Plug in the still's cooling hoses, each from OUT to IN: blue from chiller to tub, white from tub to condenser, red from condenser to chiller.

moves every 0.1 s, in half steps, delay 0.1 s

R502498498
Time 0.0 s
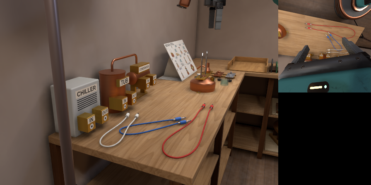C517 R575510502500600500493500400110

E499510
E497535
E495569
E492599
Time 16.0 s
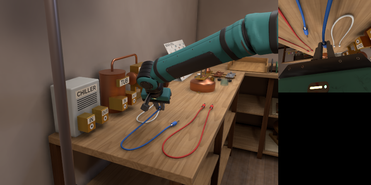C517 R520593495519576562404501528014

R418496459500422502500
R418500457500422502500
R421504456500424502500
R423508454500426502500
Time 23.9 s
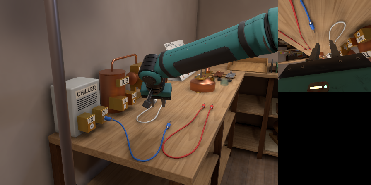C517 R519585485514576563402500521032

R544566496500520500500
R557588496500526500500
R548594495500524500500
R530584494500516500500
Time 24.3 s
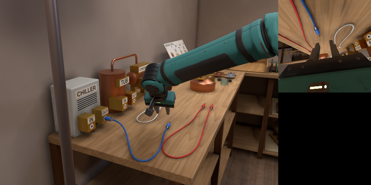C517 R525595484520576561405500531032

R513558495
R506536498
R504516499
hold
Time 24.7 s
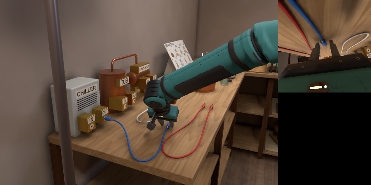C517 R529608484524576560407500538032

hold
R501496497500500500468
hold
hold
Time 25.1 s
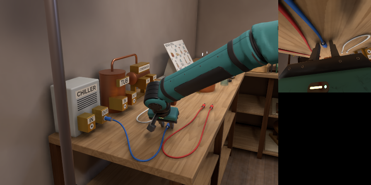C517 R529609484524576560407500538030

hold
hold
hold
R500482500500494500500
R497466503500484500500
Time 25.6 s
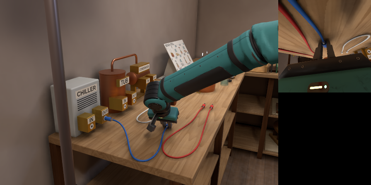C517 R529609484524576560407500538014

R486452514500464500500
R473450525500446500500
R460460539502434501500
R450472547502430502500
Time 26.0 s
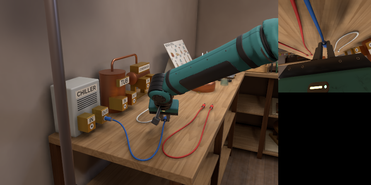C517 R525601487510577563401501515014

R449484551502430502500
R452490548500434502500
R457492543502440502500
R461492538502446502500
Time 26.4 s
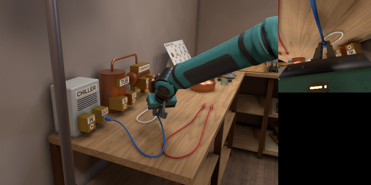C517 R516599496484577562403500474014

R464492535501450503500
R465494533502452501500
R466498532502452501500
R466498531502452501500
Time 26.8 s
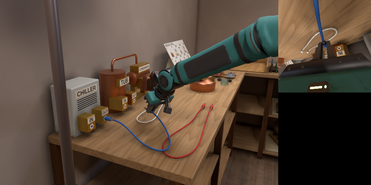C517 R510598502465576554416500446014

R464498531500450500500
R459502531500446500500
R457502531501444501500
R465502524500454503500
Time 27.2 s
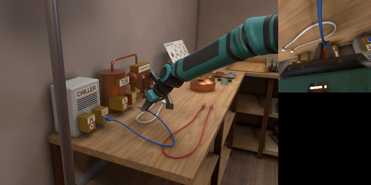C517 R504599507452577543433500426014

R475500514500466503500
R487498506501482502500
R496498500
hold
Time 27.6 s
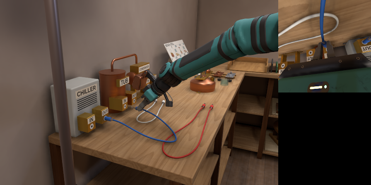C517 R498599511443576531452500412014

hold
hold
R488498504499500498500
R476498511499498498500
R469498514
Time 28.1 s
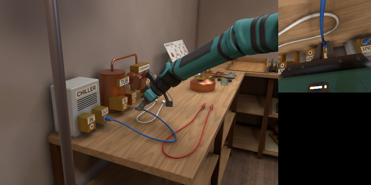C517 R498599511443576531452500412014

R471498513499498498500
R474496511
R476494510
R476496510501500502500
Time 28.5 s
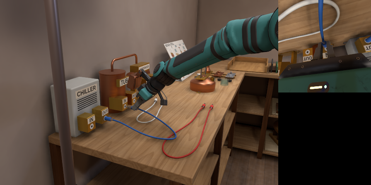C517 R492599514443577530453500412014

R474498511
R473498514
R473498514502500504500
R473498514
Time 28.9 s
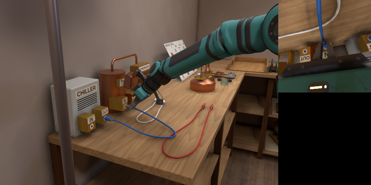C517 R488600516443577530453500412014

R472498515
R470498516
R472498515
R475498513
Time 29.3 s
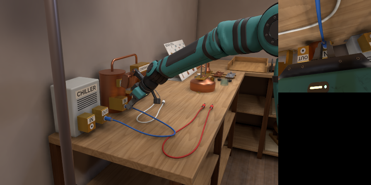C517 R485599517443577529454499411014

R481498510
R493498504
R505498497504502503500
R507498496
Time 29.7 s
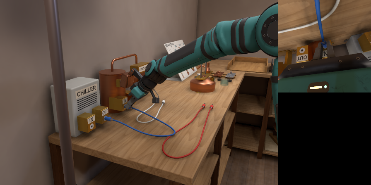C517 R485599518444578529454499411014

R507498496
hold
hold
R504496498
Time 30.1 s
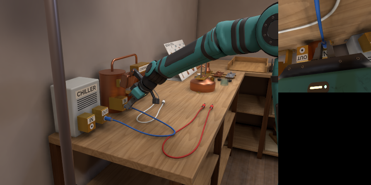C517 R485599518443577530453500412014

hold
hold
hold
R505496497500500500518
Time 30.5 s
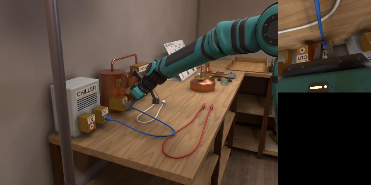C517 R485599518443577530453500412014

hold
hold
R501496497
R504492495
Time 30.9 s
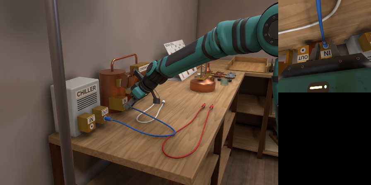C517 R485599518443577530453500412032

R514480493
R529466496500508500500
R546452510500526500500
R559452534500544500500
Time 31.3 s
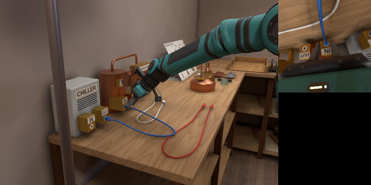C517 R488596517444577531451500413032

R562464561500558500500
R560482582500564500500
R559492594503568500500
R560494596503568500500
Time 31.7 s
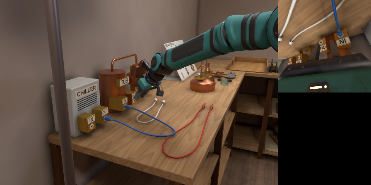C517 R499591528458577547424499434032

R561492594503568500500
R562492593503568499500
R562494591503570499500
R562494591503570499500
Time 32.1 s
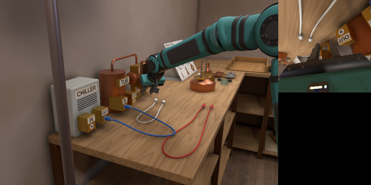C517 R509590545481577561405499470032

R560494588502568499500
R556494577502560498500
R544494558502546500500
R530496537502530500500
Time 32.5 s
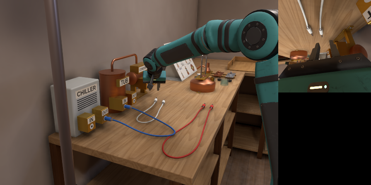C517 R519590560505577564400499509032

R516496518
R507498505500506498500
hold
R502496498
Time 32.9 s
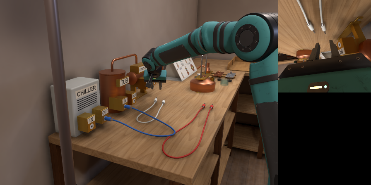C517 R522590563512577563402500518032

hold
R500502500
R499516504
R498538509500498500500
R496564513500496500500
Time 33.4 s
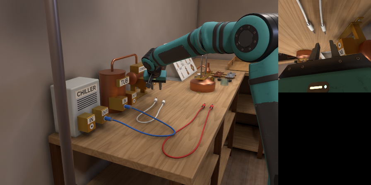C517 R522590564512577563402500518032

R496578513500494500500
R497574509
R501556504
R502536500
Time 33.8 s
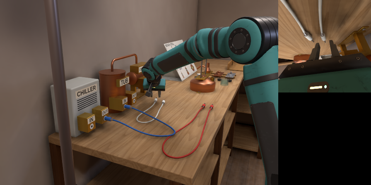C517 R521603566510577563401500516032

R502520498
R502508498
hold
hold
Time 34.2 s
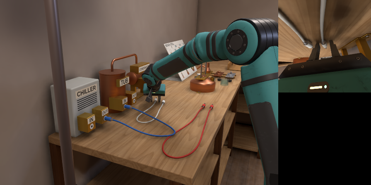C517 R521609566510577563401500516032

R502496498500500500468
hold
hold
hold
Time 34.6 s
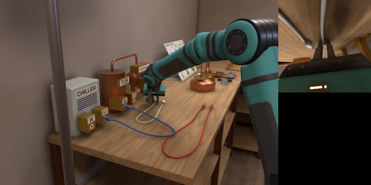C517 R521609566510577563401500516014

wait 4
R500496498
hold
hold
hold
R500480498500494502500
R497464494500484502500
R493450479500464500500
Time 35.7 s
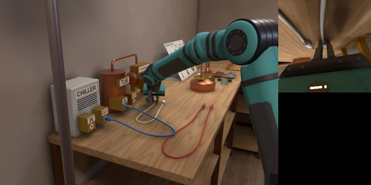C517 R520608566510577563401500515014

R487450461498446500500
R485460445498436500500
R484472438498436502500
R483484431498438502500
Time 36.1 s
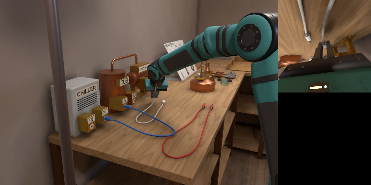C517 R518600561492577563401500487014

R482490428498438501500
R484492427496438499500
R483492425496436498500
R482494421496432500500
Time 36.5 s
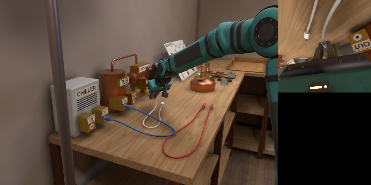C517 R515599549470578554413500451014

R479496418497432501500
R478500424497434500500
R476502443497446500500
R477504464497460500500
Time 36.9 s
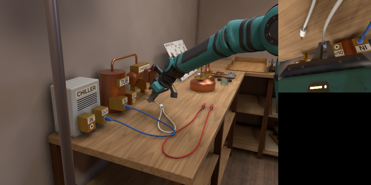C517 R511598535452579538439500421014

R484502482497478499500
hold
hold
hold
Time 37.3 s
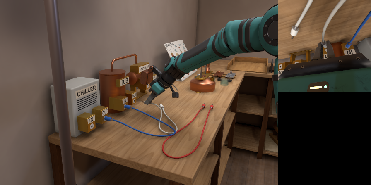C517 R508599531447580528454500411014

hold
R489500506
R479500511501500502500
R470502516
R471500513
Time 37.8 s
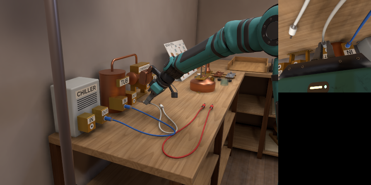C517 R506599532447580527454499411014

R474496511503498501500
R478496509
R477496512
R475498513501500502500
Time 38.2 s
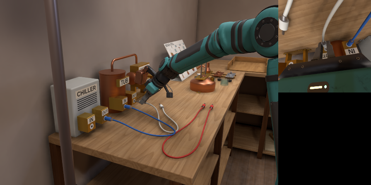C517 R501600534446579528454500411014

R471498515
R473498514502502504500
R472498515
R472500515503500505500
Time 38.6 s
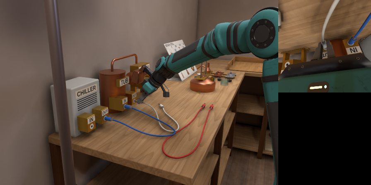C517 R498600536446580528454500411015

R472500515
R470498516
R473498514
hold
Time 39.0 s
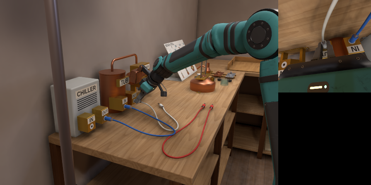C517 R495600538446580527454500411014

R495500503502500504500
R507498496503500501500
R511498495
hold
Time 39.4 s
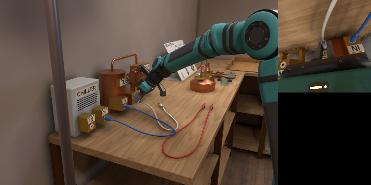C517 R494600538446580527454500411014

hold
hold
R504494498 B500500500
hold
hold
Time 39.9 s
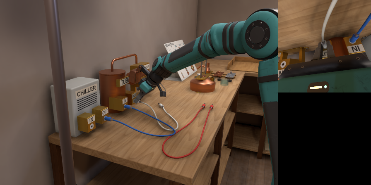C517 R494600538446580528454500411014

hold
R501496497
hold
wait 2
R504496498500500500518
